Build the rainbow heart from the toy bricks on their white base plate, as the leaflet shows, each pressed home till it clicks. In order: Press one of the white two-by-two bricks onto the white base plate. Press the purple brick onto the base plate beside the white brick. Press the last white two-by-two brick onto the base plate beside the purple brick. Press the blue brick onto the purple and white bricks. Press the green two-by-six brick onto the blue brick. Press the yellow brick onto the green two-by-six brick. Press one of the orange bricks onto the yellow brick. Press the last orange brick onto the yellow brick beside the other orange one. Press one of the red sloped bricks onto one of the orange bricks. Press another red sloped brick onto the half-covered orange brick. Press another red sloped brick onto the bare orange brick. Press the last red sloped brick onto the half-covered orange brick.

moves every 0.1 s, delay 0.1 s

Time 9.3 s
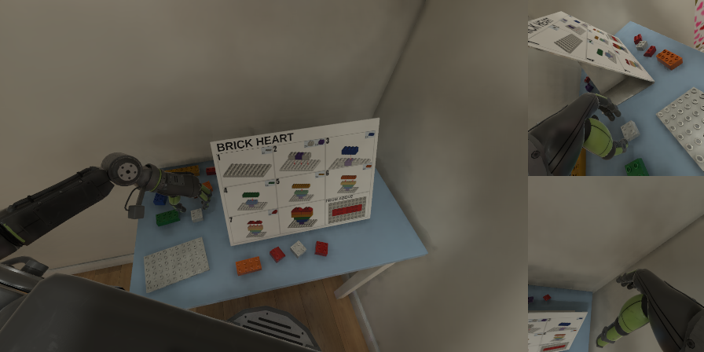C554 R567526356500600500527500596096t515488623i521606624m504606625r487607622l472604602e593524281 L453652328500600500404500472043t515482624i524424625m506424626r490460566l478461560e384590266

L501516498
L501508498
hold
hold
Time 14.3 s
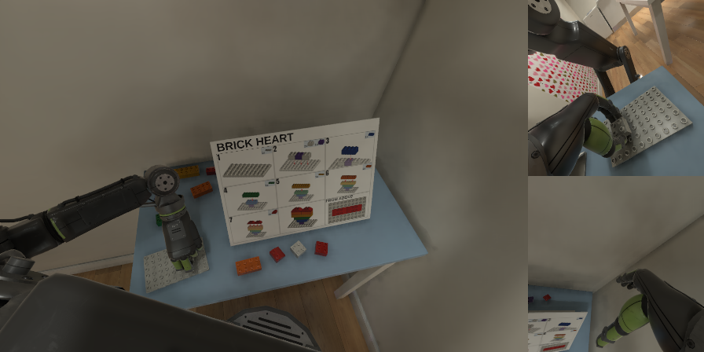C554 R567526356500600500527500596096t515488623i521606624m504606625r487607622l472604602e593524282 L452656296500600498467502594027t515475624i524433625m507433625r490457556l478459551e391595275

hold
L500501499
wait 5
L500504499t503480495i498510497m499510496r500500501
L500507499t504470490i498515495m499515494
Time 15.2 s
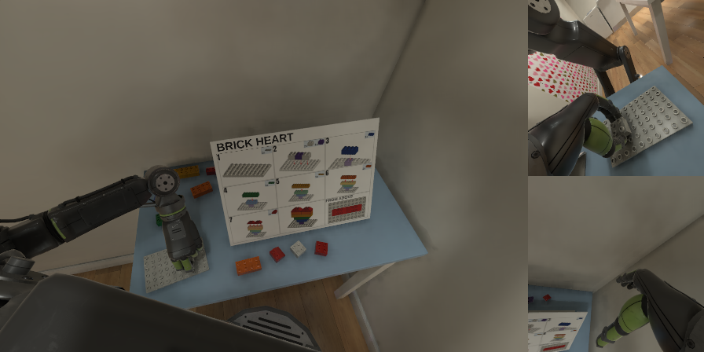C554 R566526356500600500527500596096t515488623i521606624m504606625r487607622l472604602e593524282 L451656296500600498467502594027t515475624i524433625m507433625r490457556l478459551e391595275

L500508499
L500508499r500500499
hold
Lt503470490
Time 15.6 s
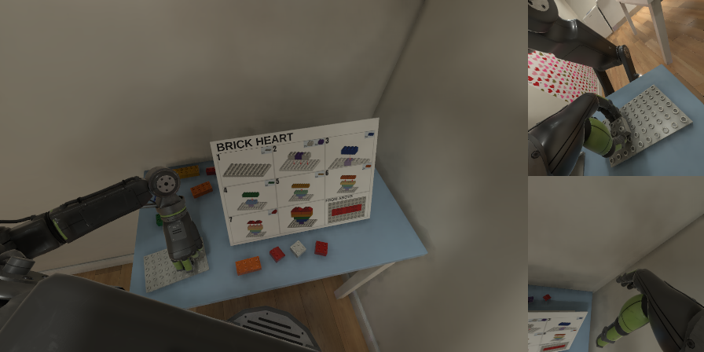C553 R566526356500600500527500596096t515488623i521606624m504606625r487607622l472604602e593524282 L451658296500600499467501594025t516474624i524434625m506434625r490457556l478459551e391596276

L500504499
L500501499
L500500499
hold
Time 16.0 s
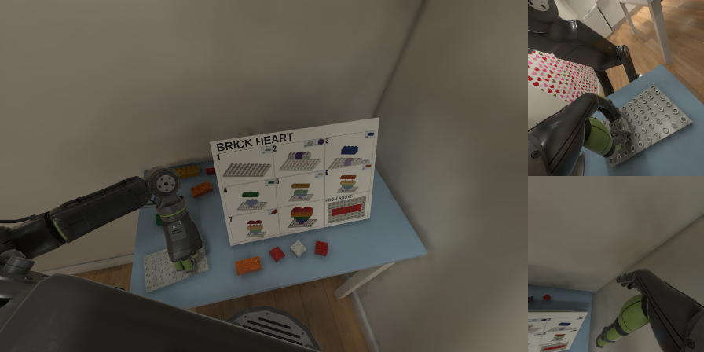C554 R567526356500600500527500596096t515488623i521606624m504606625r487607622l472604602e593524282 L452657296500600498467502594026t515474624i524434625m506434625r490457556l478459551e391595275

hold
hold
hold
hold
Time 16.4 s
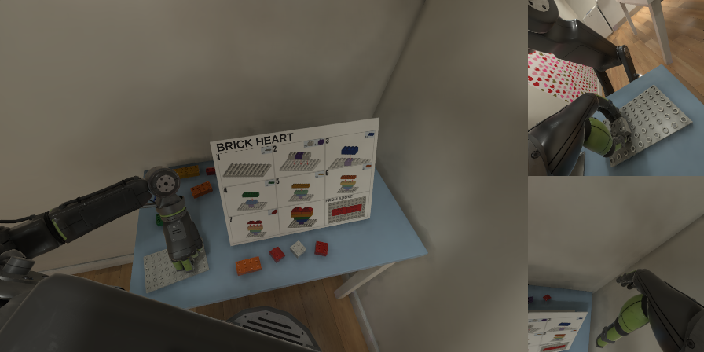C554 R566526356500600500527500596096t515488623i521606624m504606625r487607622l472604602e593524282 L451657296500600498467502594026t515474624i524433625m506433625r490457556l478459551e391595275

hold
L500500499t501484496i499508498m500508497
L500499499t500501500i500501500m500501500
Lt500502500i500498500m500498500
Lt500504500i500496500m500496500
Lt500507500i500491500m500491500r500501502l500501501
L501497499t500507500i500491500m500492500r500503503l501502505
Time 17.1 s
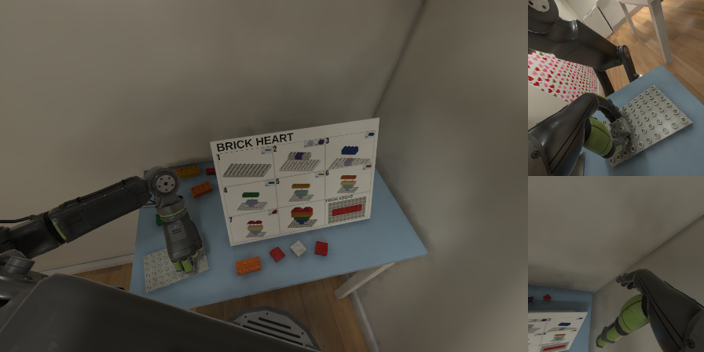C554 R566526356500600500527500596096t515488623i521606624m504606625r487607622l472604602e593524282 L451657296500600498467502594035t515479624i525429625m507429625r490457556l478459551e391595275

L501484499t500504500i499495500r500502506
L501469503500496500500r500501504
L500463518499485499500l500500502
L500465534497475498500r500500502l500500502
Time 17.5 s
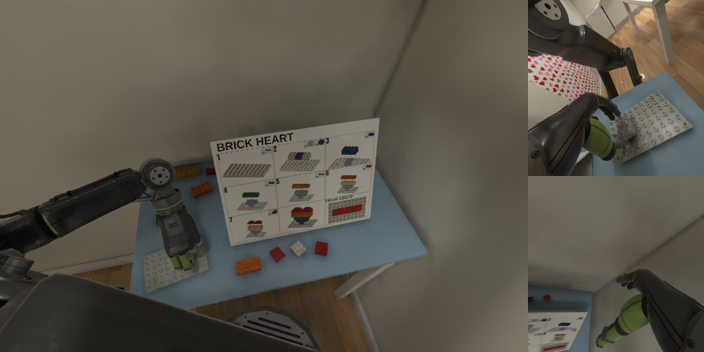C554 R566526356500600500527500596096t515488623i521606624m504606625r487607622l472604602e593524282 L451647299501600498458503591045t515483624i524423625m507423625r490460561l479461556e389591276

L500476544497469498500r500500502
L500490547497467497500r500500502l500500502
L500497546497466496500r500500502
L500498546498466496500r500500502l501500502
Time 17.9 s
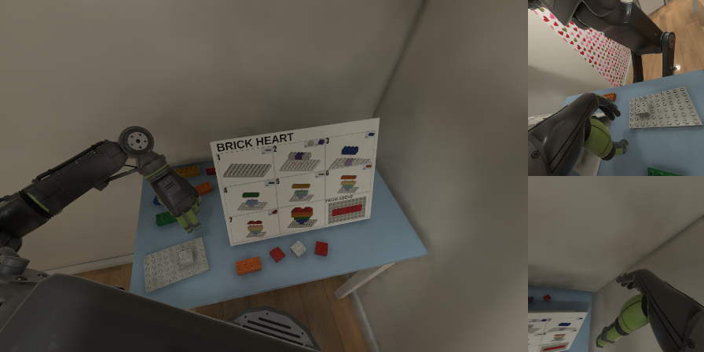C554 R566526356500600500527500596096t515488623i521606624m504606625r487607622l472604602e593524281 L452640319507600494420510559045t515483624i524424625m507423625r490460564l478461558e390590279

L500499546499467497500r500500502
L500500547500467497500
L500502547500470496500
L500505543500475497500
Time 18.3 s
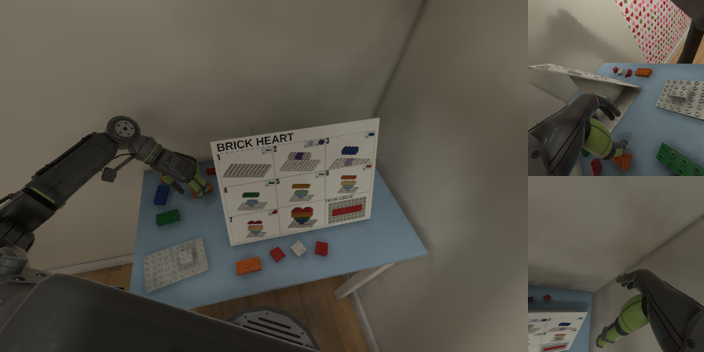C554 R567526355500600500527500596096t515488623i521606624m504606625r487607622l472604602e593524281 L452641340515599497402515515045t515483624i524424625m507423625r490460566l479461560e393593281

L500510532501483498500
L500513518502492499500
L501509507501497500500
hold
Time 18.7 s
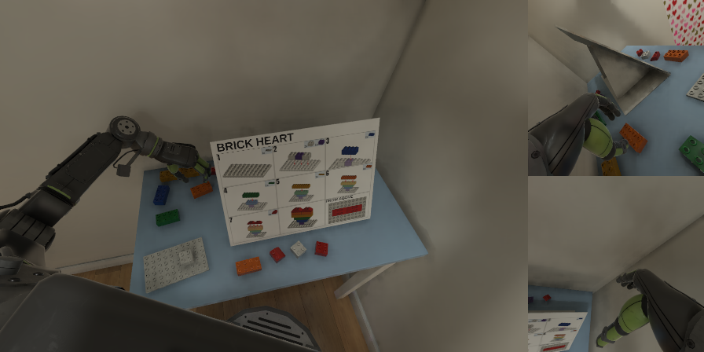C554 R567526355500600500527500596096t515488623i521606624m504606625r487607622l472604602e593524281 L452645350518598500402518499045t515483624i524424625m507423625r490460566l479461560e397597283

L501499499
hold
hold
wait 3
Lt500488500i500511500m500512500
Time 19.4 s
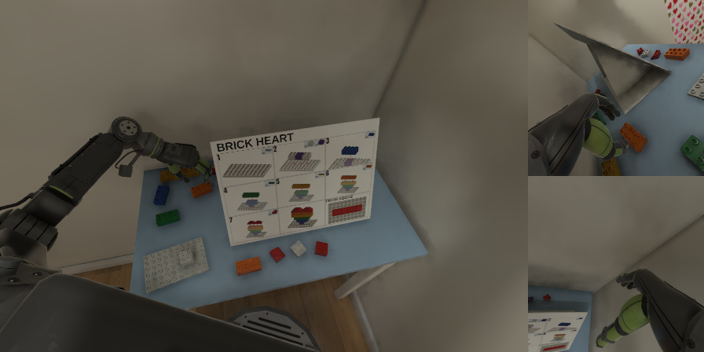C554 R567526355500600500527500596096t515488623i521606624m504606625r487607622l472604602e593524281 L452645351517598500402517499045t515483624i524424625m507423625r490460566l479461560e397597283

hold
Lt500489500i500512500m500512500
Lt500490500i500512500m500511500
Lt500491500i500505500m500505500
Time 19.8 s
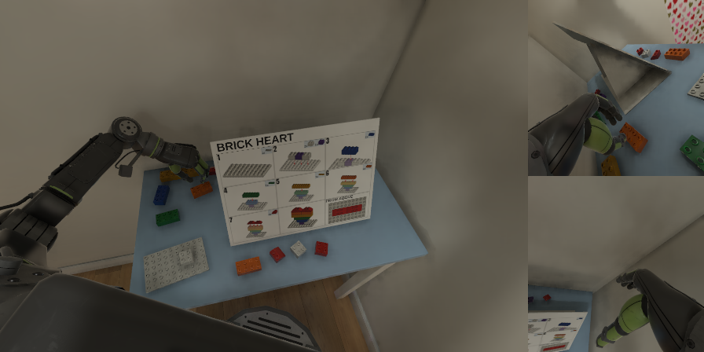C554 R567526355500600500527500596096t515488623i521606624m504606625r487607622l472604602e593524281 L452645351517598500402517499017t515470624i524438626m507438625r490460566l479461560e397597283

Lt500498500i500506500m500505500
Lt500497500
Lt500498499i500503499m500503499
Lt500497500i500501500m500501500
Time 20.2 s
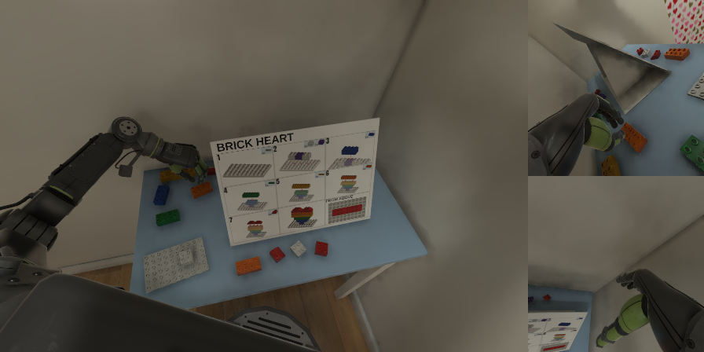C554 R567526355500600500527500596096t515488623i521606624m504606625r487607622l472604602e593524281 L452645351517598500402517499006t515465624i524443625m507443625r490460566l479461560e397597283

Lt500497499i500502499m500502499
L500504499t500500501i500499500m500500501
L500513499
L500518499i500499501
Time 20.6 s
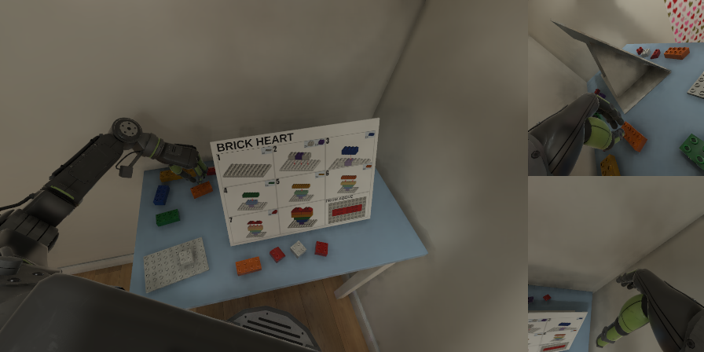C554 R567526355500600500527500596096t515488623i521606624m504606625r487607622l472604602e593524281 L452648351517598500402517499005t515463624i524443625m507443626r490460566l479461560e398598283

L501518499
L501514499
L500508499
L500505499
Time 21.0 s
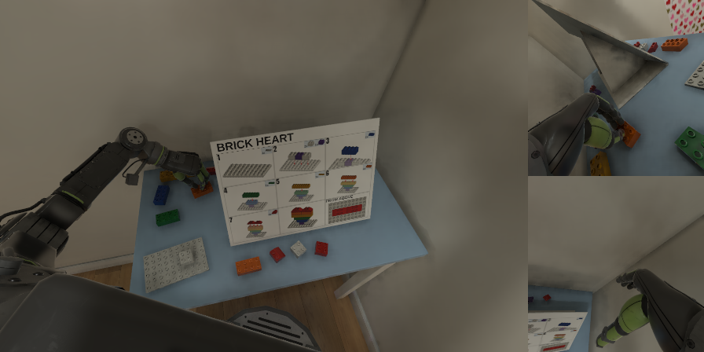C554 R567526355500600500527500596096t515488623i521606624m504606625r487607622l472604602e593524281 L452654351518598500402518499004t516463625i524443626m507443626r490460566l479461560e400600283

L501505498
L503505494t499501500
L506505487t499502500
L508505481
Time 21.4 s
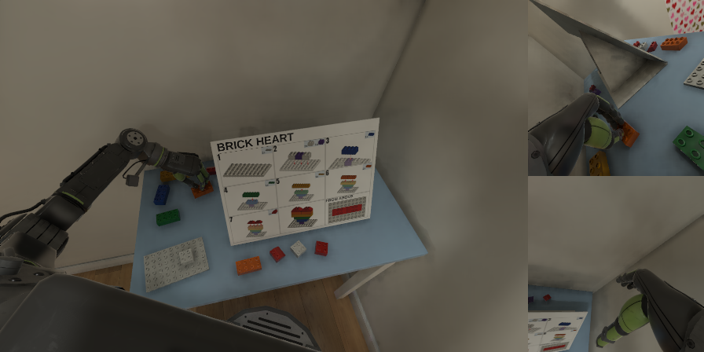C554 R567526356500600500527500596096t515488623i521606624m504606625r487607622l472604602e593524282 L453655349517598501402517499004t513462624i524443626m507443626r490460566l479461560e399600282

L507504478
L507504476t502502501m500499500
L506504476t503501501
L507504477
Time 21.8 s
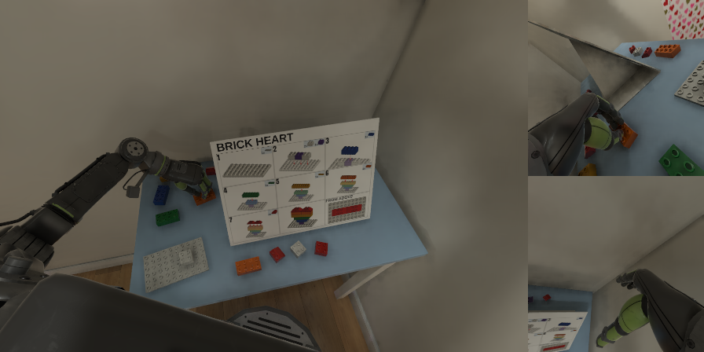C554 R566526356500600500527500596096t515488623i521606624m504606625r487607622l472604602e593524282 L455655341517598501402517499004t513462624i524443626m506444625r490460566l479461560e395600276

L507504477t503502501
L507504477t504503501
L507504476
L507504476m500499501
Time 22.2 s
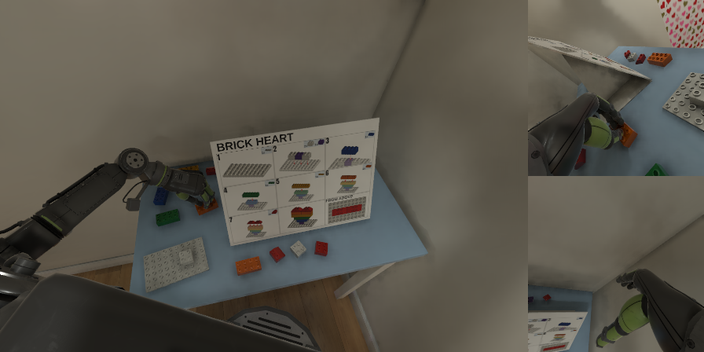C554 R567526356500600500527500596096t515488623i521606624m504606625r487607622l472604602e593524282 L458655332517598501402517499003t513462624i524443626m506443625r490460566l479461560e392599270

L507504476t505504501
L507504477
L506504478t505504501
L504504483
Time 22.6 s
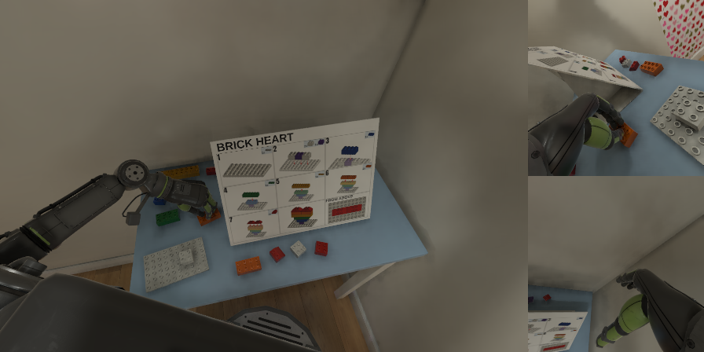C554 R566526356500600500527500596096t515488623i521606624m504606625r487607622l472604602e593524282 L461655324518598501402518499003t515462624i524443626m506444625r490460566l479461560e389597265

hold
L502501495t503505502
L501495496m500501500
L501487497t502505502
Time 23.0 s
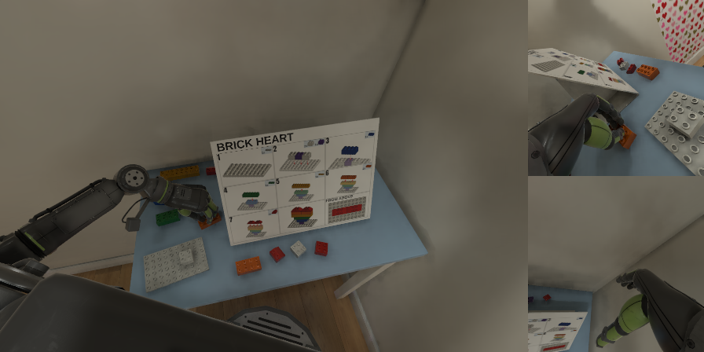C554 R567526356500600500527500596096t515488623i521606624m504606625r487607622l472604602e593524282 L461654322517599500401517499007t518465625i524443626m506442626r490460566l479461560e388596264

L501477499t499501500
L501478498t497498499
L501488498t497497499
hold
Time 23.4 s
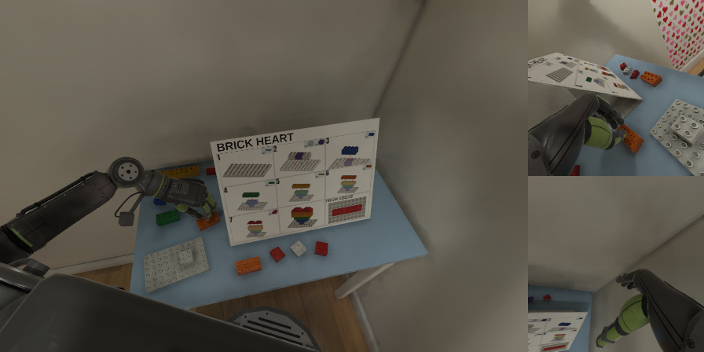C554 R567526356500600500527500596096t515488623i521606624m504606625r487607622l472604602e593524282 L461647321517598500402517499006t516465625i524443626m506443626r490460566l479461560e386593265

hold
hold
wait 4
L488498506t500499500
L478496515501500501500
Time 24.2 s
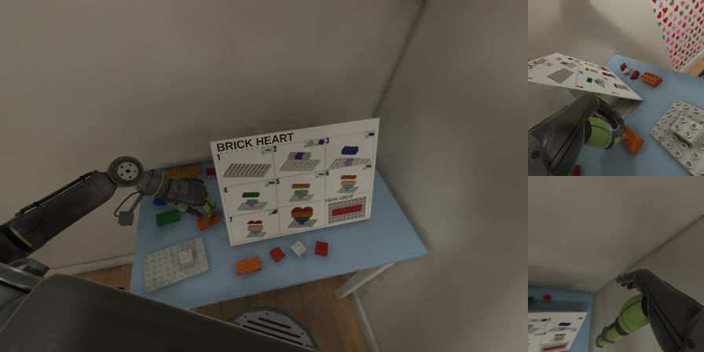C554 R567526356500600500527500596096t515488623i521606624m504606625r487607622l472604602e593524282 L461647322518598500402518499005t515464625i524443626m506443626r490460566l479461560e385592265

L486495530503502503500
L503494544505505505500
L522494548508507508500
L537494545511509510500
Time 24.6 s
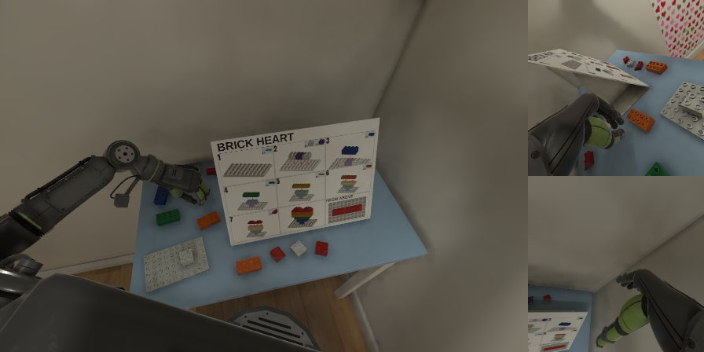C554 R567526356500600500527500596096t515488623i521606624m504606625r487607622l472604602e593524282 L458646338512599505401512505004t515463625i524443626m506443626r490460566l479461560e394596278

L543495542513510511500
L542495540513510510500
L536497536511509507500
L530499530509506505500
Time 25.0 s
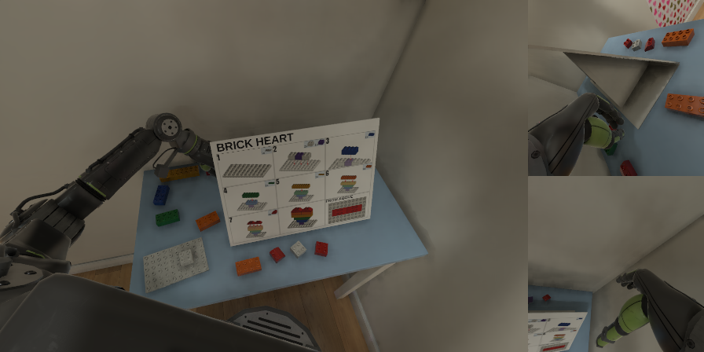C554 R567526355500600500527500596096t515488623i521606624m504606625r487607622l472604602e593524281 L475644357500598521402495520004t515463625i524443626m506443626r490460566l479461560e411600295

L523501523
L515501516
L508501508501500500500
hold
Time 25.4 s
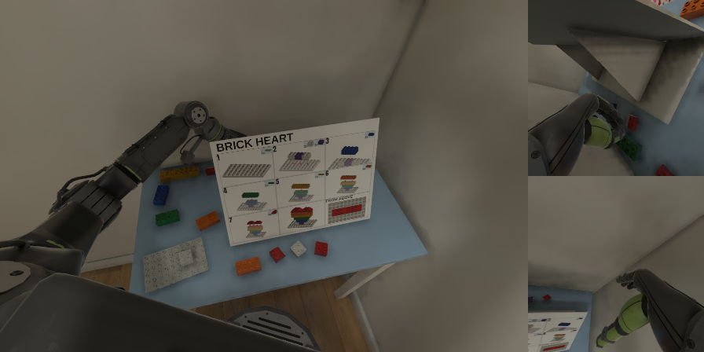C554 R566526355500600500527500596096t515488623i521606624m504606625r487607622l472604602e593524281 L483645366498596527403491524004t515463625i524443626m506443626r490460566l479461560e421599301

hold
hold
hold
hold
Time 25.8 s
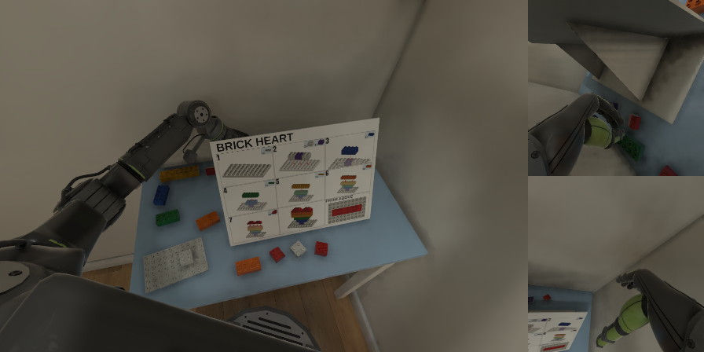C554 R566526355500600500527500596096t515488623i521606624m504606625r487607622l472604602e593524281 L484645367497596528403491524004t515463625i524443626m506443626r490460566l479461560e421600301

hold
hold
L502507500
L503515501
L503517501
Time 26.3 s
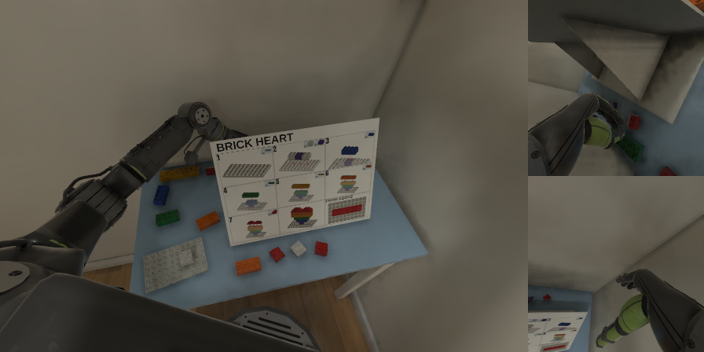C554 R566526355500600500527500596096t515488623i521606624m504606625r487607622l472604602e593524281 L484649367497596527403491524004t515463625i524443626m506443626r490460566l479461560e422601301

L501514500
L500510499
L500507499
L501504499
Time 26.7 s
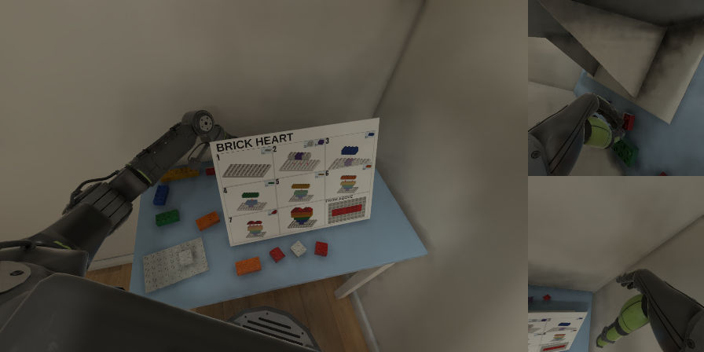C554 R566526355500600500527500596096t515488623i521606624m504606625r487607622l472604602e593524281 L484654368498596528403491524004t515463625i524444626m506443626r490460566l479461560e423602300

L499502498
L491501496i500499500
L483501494
L479501493i501498500
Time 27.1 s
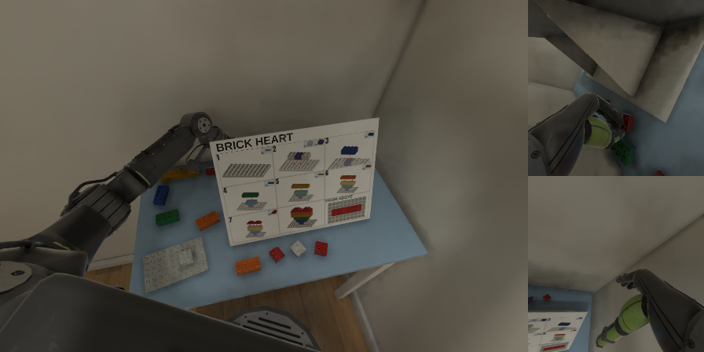C554 R566526355500600500527500596096t515488623i521606624m504606625r487607622l472604602e593524281 L481655367498596528403491524004t515463625i523445625m506443626r490460566l479461560e421602299

L477501493i501497501
L474503493
L474504494
L477502495
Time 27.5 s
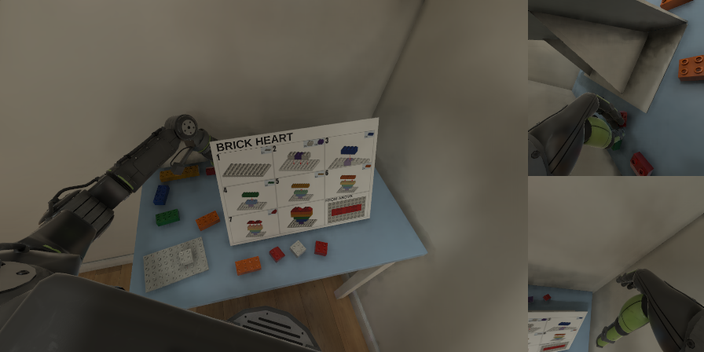C554 R566526355500600500527500596096t515488623i521606624m504606625r487607622l472604602e593524282 L471655364498596527403491524005t515463625i524442626m506444626r490460566l479461560e414601295

L479499495i500501500
L480498493
L481497492
L484498488
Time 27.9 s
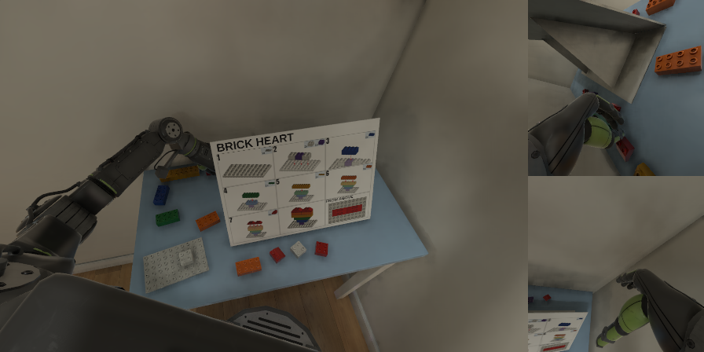C554 R566526355500600500527500596096t515488623i521606624m504606625r487607622l472604602e593524281 L462655362498596528403491524004t515463625i524443626m506443626r490460566l479461560e408600291

L488499485
L489499483
L489499482
L489499482
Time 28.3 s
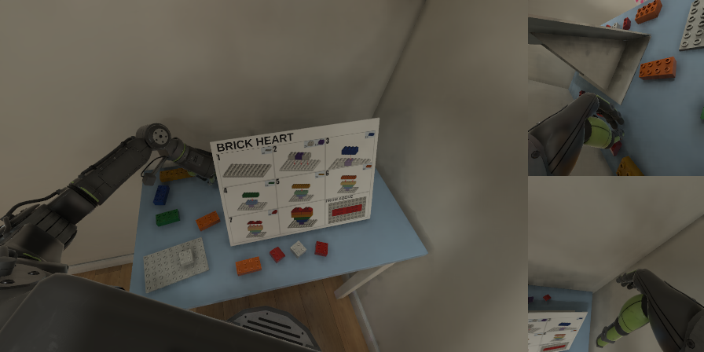C554 R566526355500600500527500596096t515488623i521606624m504606625r487607622l472604602e593524281 L457655355498596528403491524004t515463625i524443626m506443626r490460566l479461560e401599285

L488499482
L488499482
L489499482
L489499482
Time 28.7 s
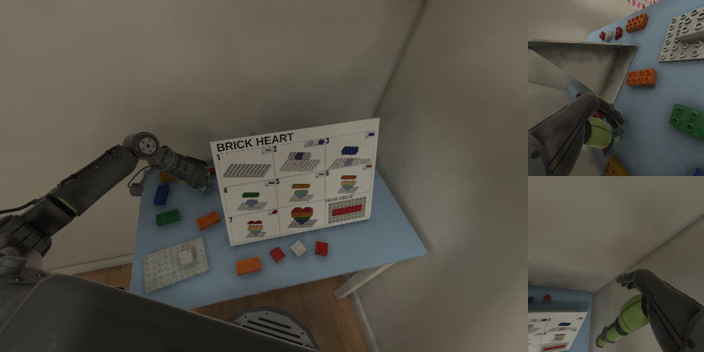C554 R566526355500600500527500596096t515488623i521606624m504606625r487607622l472604602e593524281 L451655348498596528403491524004t515463625i524443626m506443626r490460566l479461560e394596279

L488499482
L489498482
L489499482e486487489
L489499483
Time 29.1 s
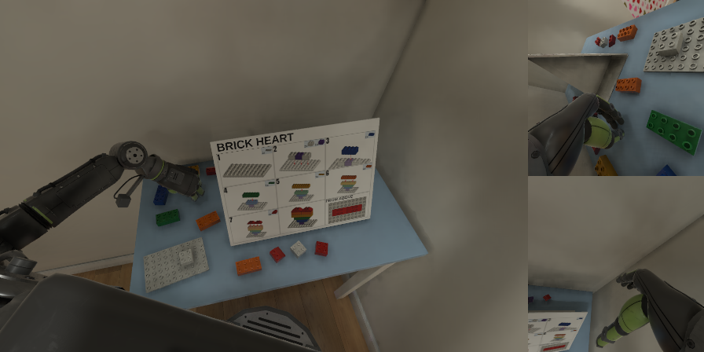C554 R567526355500600500527500596096t515488623i521606624m504606625r487607622l472604602e593524281 L446655340498596528403491524004t515463625i524443626m506443626r490460566l479461560e387591273

L490499485
L495499490
L499498496
L501493499500501500500
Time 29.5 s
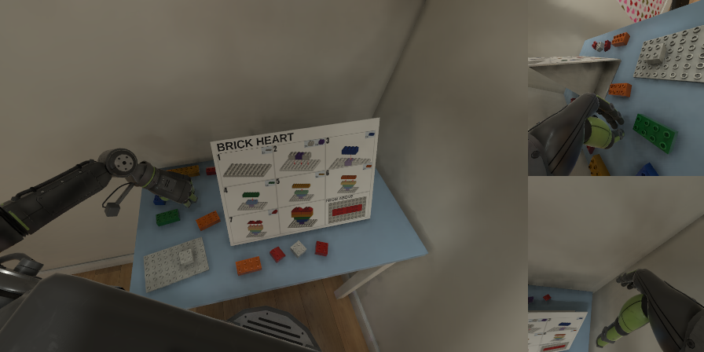C554 R567526356500600500527500596096t515488623i521606624m504606625r487607622l472604602e593524282 L443655336498596527403491524004t515463625i524443626m506443626r490460566l479461560e384588270

L501487499
L500479499
L500476498
L501483498
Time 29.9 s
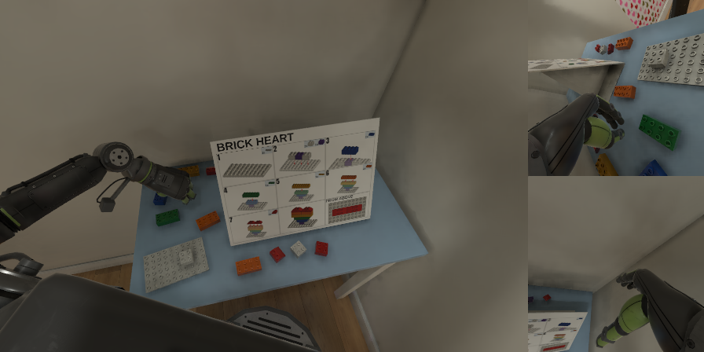C554 R567526355500600500527500596096t515488623i521606624m504606625r487607622l472604602e593524281 L443647336498596528403491524004t515463625i524443626m506443626r490460566l479461560e382583271

hold
hold
L500499500
hold
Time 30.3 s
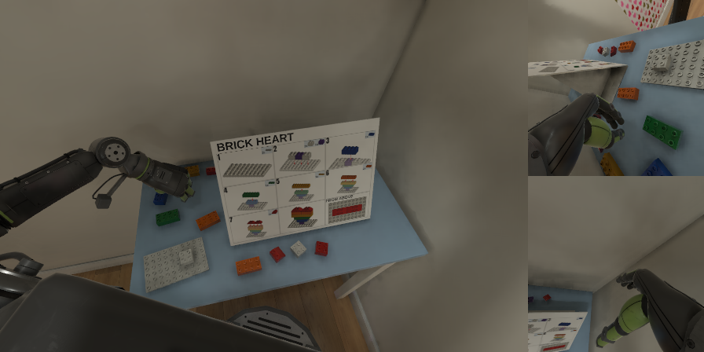C554 R567526356500600500527500596096t515488623i521606624m504606625r487607622l472604602e593524281 L443646336498596527403491524004t515463625i524443626m506443626r490460566l479461560e382583271

hold
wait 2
L511497507499498498500t500511500i500489500m500489500
L523496516496495496500t500523500i500481500m500478500
L534494524493491492500i499480500m500479500
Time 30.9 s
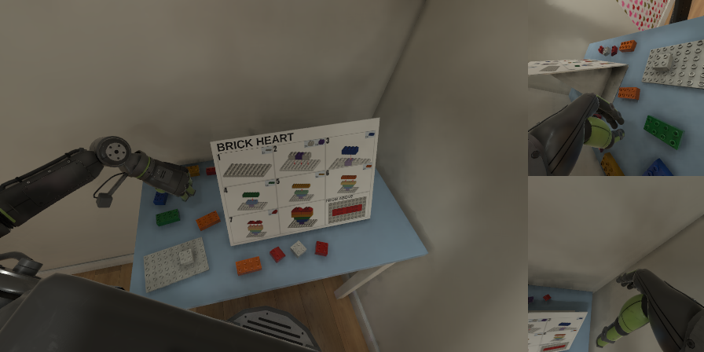C554 R567526356500600500527500596096t515488623i521606624m504606625r487607622l472604602e593524282 L446646339499597526403493522015t515468625i524438626m506438626r490460566l479461560e386587274

L541493530491488488500i500487500
L544493533491486485500
L544494532492486484500
L539495528494488486500
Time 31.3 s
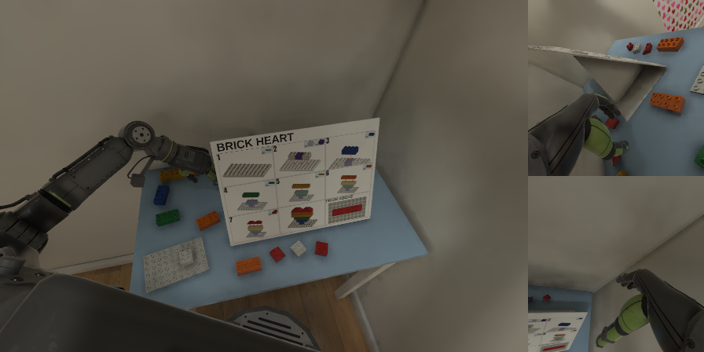C554 R567526355500600500527500596096t515488623i521606624m504606625r487607622l472604602e593524281 L465644352514598513401514503049t515485625i524421626m506421626r490460566l479461560e401599285

L532498522496491490500
L524502516498494494500
L515505510500497497500
L508503504
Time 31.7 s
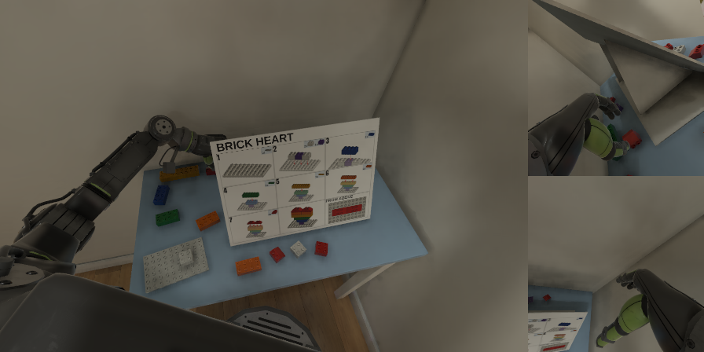C554 R566526355500600500527500596096t515488623i521606624m504606625r487607622l472604602e593524281 L478644361526596509404527491050t515486625i524421626m506420626r490460566l479461560e411603290

hold
hold
hold
hold
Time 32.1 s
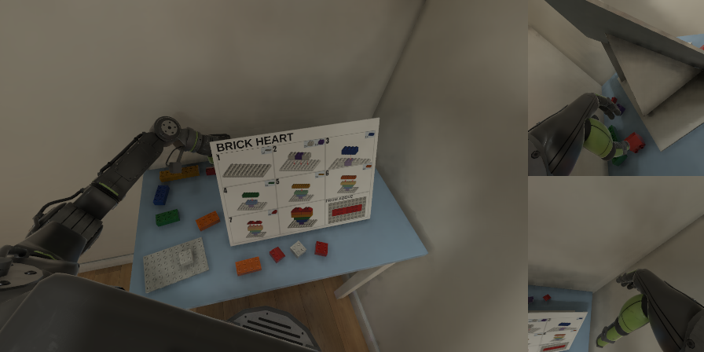C554 R566526355500600500527500596096t515488623i521606624m504606625r487607622l472604602e593524281 L479645361526596510404527490050t515486625i524421626m506420626r490460566l479461560e411604290

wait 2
L502507500
L503515500
L505516500
L505512500500499500500
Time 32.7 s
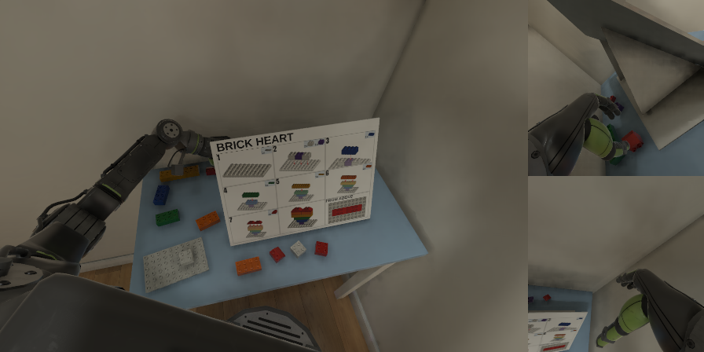C554 R566526355500600500527500596096t515488623i521606624m504606625r487607622l472604602e593524281 L480649362526596510404527490050t515486625i524421626m506420626r490460566l479461560e414605290

L506506500
L507502500
L508499501
L510499501
